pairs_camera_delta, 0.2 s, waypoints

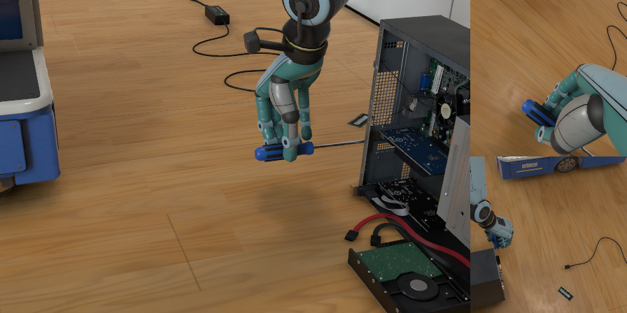R 77 -12 1037, 13 97 19, -38 -13 92, 18, tips 18 38 148, 25 74 149, 5 73 149, -15 71 144, -33 71 130. Camera 573, 3 -88 -47

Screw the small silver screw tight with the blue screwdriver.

position x=-4 y=+0 z=-2 rotation rx=+0.0 ry=+0.0 rz=-0.2 grip=-15 thumb thumb_x=+0 thumb_y=+16 thumb_z=-5 index index_x=+0 index_y=-10 index_z=-3 middle middle_x=+0 middle_y=-6 middle_z=-3 ring ring_x=+0 ring_y=-1 ring_z=+0 little little_x=+0 little_y=+0 little_z=+0
